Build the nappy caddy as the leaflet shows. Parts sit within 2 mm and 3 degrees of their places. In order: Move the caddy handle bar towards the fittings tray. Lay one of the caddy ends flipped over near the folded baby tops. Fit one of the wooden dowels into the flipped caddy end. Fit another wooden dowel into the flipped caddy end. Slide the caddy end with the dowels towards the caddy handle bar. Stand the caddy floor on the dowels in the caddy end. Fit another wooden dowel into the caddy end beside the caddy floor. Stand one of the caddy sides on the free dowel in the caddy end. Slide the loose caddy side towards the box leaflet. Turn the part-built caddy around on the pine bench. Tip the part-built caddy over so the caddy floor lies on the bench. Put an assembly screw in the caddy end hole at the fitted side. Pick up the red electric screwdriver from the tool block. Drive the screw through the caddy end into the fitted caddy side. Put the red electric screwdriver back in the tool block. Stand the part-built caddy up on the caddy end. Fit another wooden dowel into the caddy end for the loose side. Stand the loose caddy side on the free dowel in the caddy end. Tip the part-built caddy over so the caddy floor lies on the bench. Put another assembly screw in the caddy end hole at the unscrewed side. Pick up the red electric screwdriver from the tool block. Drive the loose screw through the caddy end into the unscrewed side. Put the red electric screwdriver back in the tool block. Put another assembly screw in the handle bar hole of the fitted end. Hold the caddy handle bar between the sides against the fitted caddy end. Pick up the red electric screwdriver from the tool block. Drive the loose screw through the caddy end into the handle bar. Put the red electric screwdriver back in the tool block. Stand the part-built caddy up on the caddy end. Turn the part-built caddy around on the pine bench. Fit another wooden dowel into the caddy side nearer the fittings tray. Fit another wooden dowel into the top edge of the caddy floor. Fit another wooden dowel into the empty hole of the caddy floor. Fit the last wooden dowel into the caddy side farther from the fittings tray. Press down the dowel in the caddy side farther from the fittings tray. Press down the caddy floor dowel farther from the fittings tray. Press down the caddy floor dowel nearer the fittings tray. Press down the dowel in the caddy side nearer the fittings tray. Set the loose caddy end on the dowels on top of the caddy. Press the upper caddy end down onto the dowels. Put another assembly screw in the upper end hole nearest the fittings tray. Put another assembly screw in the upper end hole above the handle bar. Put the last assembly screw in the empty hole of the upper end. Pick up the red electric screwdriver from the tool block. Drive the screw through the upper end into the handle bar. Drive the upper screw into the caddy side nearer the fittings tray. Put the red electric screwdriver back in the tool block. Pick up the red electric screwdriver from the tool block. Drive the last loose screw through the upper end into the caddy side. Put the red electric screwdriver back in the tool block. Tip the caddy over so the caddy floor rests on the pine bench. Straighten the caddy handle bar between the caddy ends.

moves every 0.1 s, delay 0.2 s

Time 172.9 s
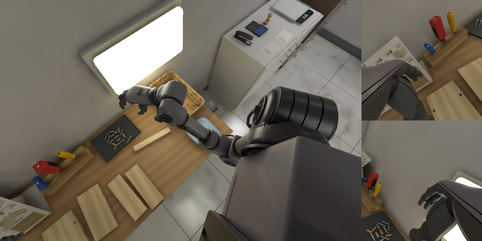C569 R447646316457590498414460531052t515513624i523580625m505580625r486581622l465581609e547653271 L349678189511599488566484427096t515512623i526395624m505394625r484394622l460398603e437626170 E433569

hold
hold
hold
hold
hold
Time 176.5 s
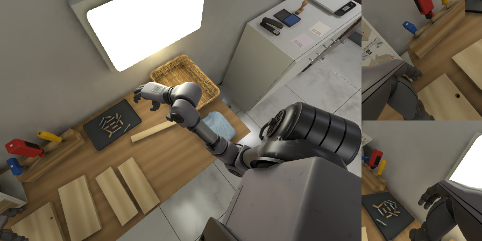C568 R471646326458590510425460553052t515513624i523580625m505580625r486581622l465581609e555653256 L342678230507599486544484412096t515512623i526395624m505394625r484394622l460398603e423627187 E448568

E652493
E638493
E615494
E580496
hold
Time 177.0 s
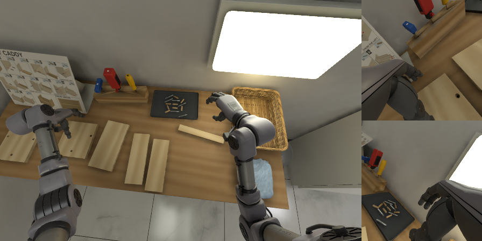C566 R541647316476590535482460590052t515513624i523580625m505580625r486581622l465581609e555654208 L381678334496599485473484405096t515512623i526395624m505394625r484394622l460398603e411627247 E491566

hold
hold
hold
hold
hold
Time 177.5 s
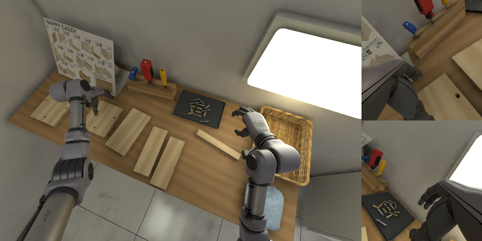C566 R553647308482590539496460592052t515513624i523580625m505580625r486581622l465581609e551654199 L398678350493599486458484411096t515512623i526395624m505394625r484394622l460398603e414627260 E500566

hold
L500500499
hold
L500501499500499500500
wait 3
L499512499
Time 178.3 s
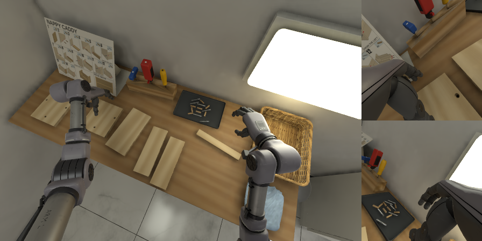C566 R553647308482590539496460592052t515513624i523580625m505580625r486581622l465581609e551654199 L398679350493599486459484410096t515512623i526395624m505394625r484394622l460398603e414628260 E500566

L498525498
L497530491
L494524485
L489514475
L485505467
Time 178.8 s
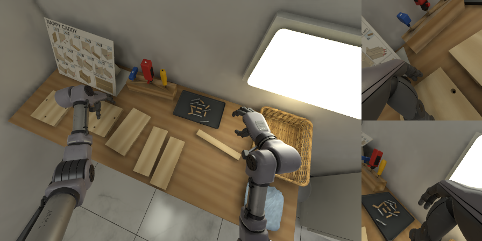C566 R553647308482590539496460592052t515513624i523580625m505580625r486581622l465581609e551654199 L397688347494599486459484410096t515512623i526394624m505393625r484394622l460398603e414630257 E500566

L483503460
L483502459i500503501m500503501
L484502462
L484501463
L484500463m500502500
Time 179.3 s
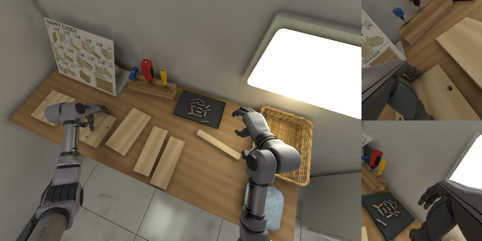C566 R553647308482590539496460592052t515513624i523580625m505580625r486581622l465581609e551654199 L389690329493599486459485410096t515512623i526394624m505393625r484393622l460398603e403638238 E500566

L483500462
L483501463
L485499465
L490489476
L496479489
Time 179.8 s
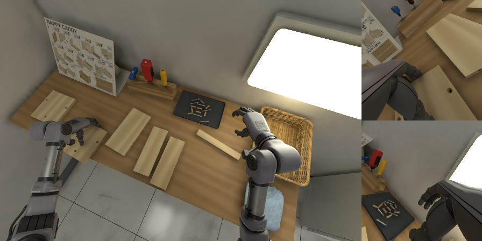C566 R553647308481590539496460592052t515513624i523580625m505580625r486581622l465581609e551654199 L380690311493599486459484410096t515512623i526395624m505394625r484393622l460398603e388636218 E500566

L500475501i500499500
L502478505m500499500
L501487504
hold
L500500500
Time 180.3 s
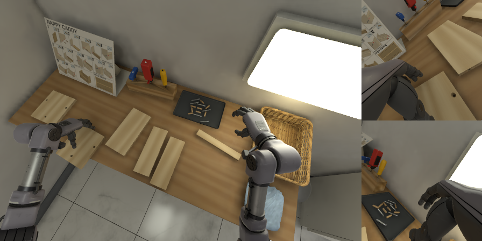C566 R553647308482590539496460592052t515513624i523580625m505580625r486581622l465581609e551654199 L380680309493599486459484410096t515512623i526395624m505394625r484393622l460398603e382631215 E500566

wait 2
L500499502500502500500
L500497504500505500500
L501497505500505500500
L501498504500505500500
L501499502
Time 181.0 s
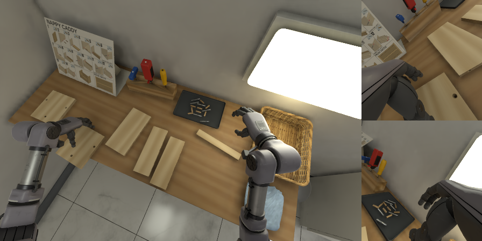C566 R553647308482590539496460592052t515513624i523580625m505580625r486581622l465581609e551654199 L380679310493599486455484412096t515512623i526395625m505394625r484393622l460398603e382631217 E500566

hold
L500500500
hold
L500502500
L499512500
L497523498
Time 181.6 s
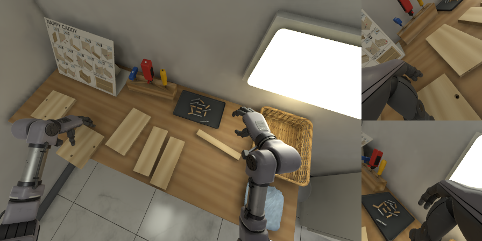C566 R553647308482590539496460592052t515513624i523580625m505580625r486581622l465581609e551654199 L380679311492599486452484413096t515512623i526395625m505394625r484393622l460398603e383631218 E500566

L495527494
L494522490
L496503492
L499483498
L501476503
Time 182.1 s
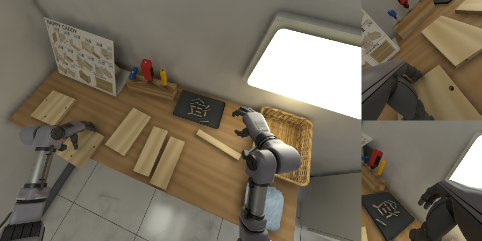C566 R553647308482590539496460592052t515513624i523580625m505580625r486581622l465581609e551654199 L378688309492599486452484413096t515512623i526394624m505393625r484393622l460398603e384633216 E500566

L502480505
L502488503500501499500
hold
L499500500500500500500
hold
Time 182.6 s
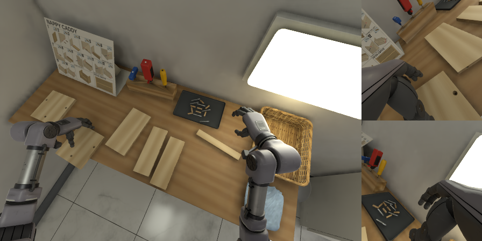C566 R553647308482590539496460592052t515513624i523580625m505580625r486581622l465581609e551654199 L379680310493599487452485414096t515512623i526395625m505393625r484393622l460398603e381630216 E500566

hold
L503497503
L505495505
L504495505
L502498502
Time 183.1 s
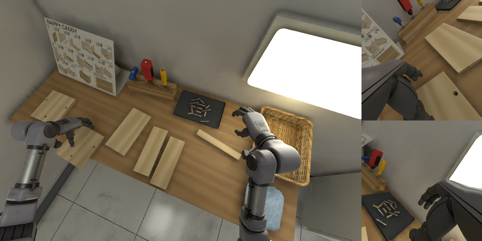C566 R553647308482590539496460592052t515513624i523580625m505580625r486581622l465581609e551654199 L379679311492599487452485414096t515512623i526395625m505393625r484393622l460398603e382631218 E500566

hold
hold
L499512499
L498524498
L496530493
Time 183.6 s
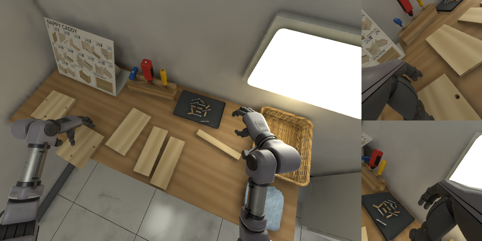C566 R553647308482590539496460592052t515513624i523580625m505580625r486581622l465581609e551654199 L380680311492599487452485414096t515512623i526395625m505393625r484393622l460398603e383631218 E500566

L495523490
L496504493
L499483499
L500476503
L501479504
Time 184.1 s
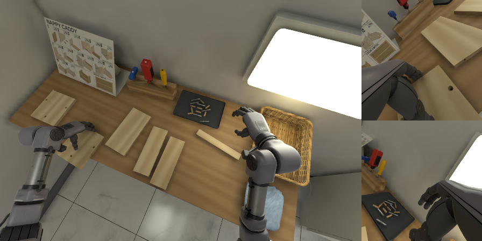C566 R553647308482590539496460592052t515513624i523580625m505580625r486581622l465581609e551654199 L378686308492599487452485414096t515512623i526395625m505393625r484393622l460398603e383632216 E500566

L502488503
hold
hold
hold
L502498502
L504496504
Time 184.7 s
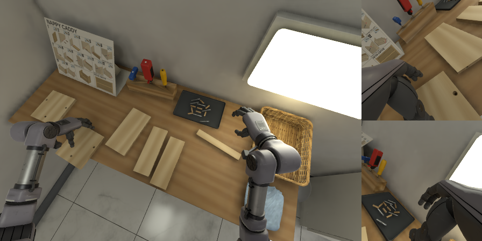C566 R553647308482590539496460592052t515513624i523580625m505580625r486581622l465581609e551654199 L379680310492599487452485414096t515512623i526395625m505393625r484393622l460398603e381630216 E500566

L504496504
hold
hold
hold
L499513499
L497525498499501500500
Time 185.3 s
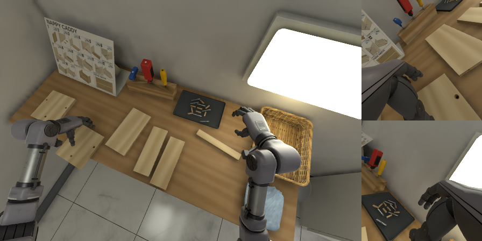C566 R553647308482590539496460592052t515513624i523580625m505580625r486581622l465581609e551654199 L380679311492599486452484414096t515512623i526395625m505393625r484393622l460398603e382631218 E500566

L495529492
L492521487
L492503488
L496484493
L499477499500500500500
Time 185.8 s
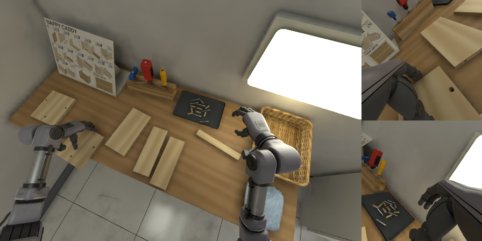C566 R553647308482590539496460592052t515513624i523580625m505580625r486581622l465581609e551654199 L378689308493599486451484414096t515512623i526393624m505392625r484393622l460398603e383632215 E500566

L501479503
L502487504
hold
L501499500
hold
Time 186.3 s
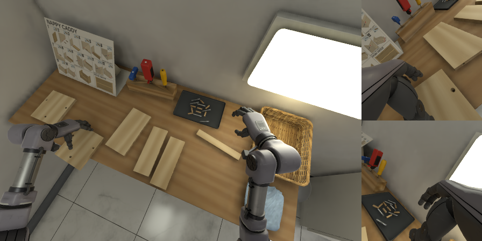C566 R553647308482590539496460592052t515513624i523580625m505580625r486581622l465581609e551654199 L377680307492599486451484414096t515512623i526395625m505393625r484393622l460398603e379628214 E500566

L500499501
L503498505
L507496509501499500500
L506496508
hold
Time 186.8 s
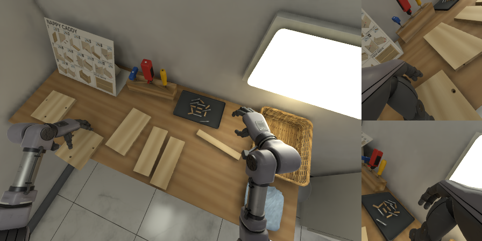C566 R553647308482590539496460592052t515513624i523580625m505580625r486581622l465581609e551654199 L378679309493599486451484414096t515512623i526395625m505393625r484393622l460398603e380629216 E500566

hold
hold
L499512499
L497524498499501500500
L495529493
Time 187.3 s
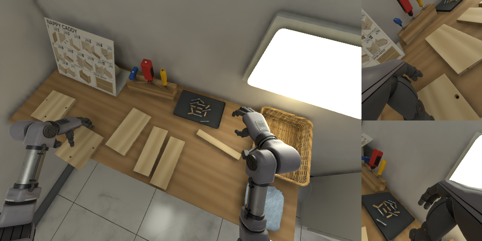C566 R553647308482590539496460592052t515513624i523580625m505580625r486581622l465581609e551654199 L379679310493599487452485414096t515512623i526395625m505393625r484393622l460398603e381630217 E500566

L494522489
L494504490
L497484495
L499476501500500501500
L502479504
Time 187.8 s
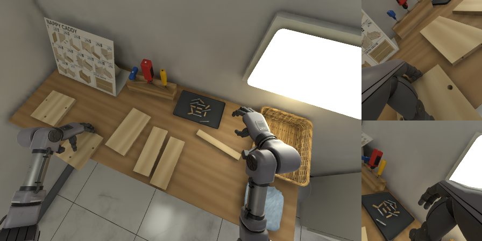C566 R553647308482590539496460592052t515513624i523580625m505580625r486581622l465581609e551654199 L377687307493599486451484414096t515512623i526394624m505393625r484393622l460398603e380630214 E500566

L502488504
L501496501
hold
hold
L504497504
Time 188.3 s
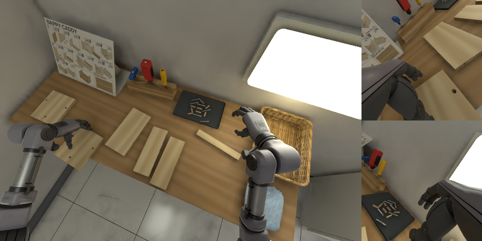C566 R553647308482590539496460592052t515513624i523580625m505580625r486581622l465581609e551654199 L377680307492599486451484414096t515512623i526395625m505393625r484393622l460398603e379628214 E500566

L507495508
L506496507
hold
hold
hold
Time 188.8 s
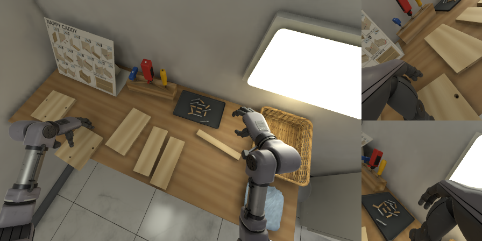C566 R553647308482590539496460591052t515513624i523580625m505580625r486581622l465581609e551654199 L379679310492599486451484414096t515512623i526395625m505393625r484393622l460398603e381630216 E500566

hold
L499512500
L497524499501500499500
L495528494
L494522489
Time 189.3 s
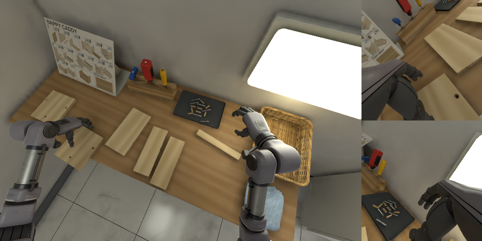C566 R553647308482590539496460592052t515513624i523580625m505580625r486581622l465581609e551654199 L379682309492599486451484414096t515512623i526395625m505393625r484393622l460398603e382631217 E500566

L495503491
L498484496
L500476502
L501479504
L502488503
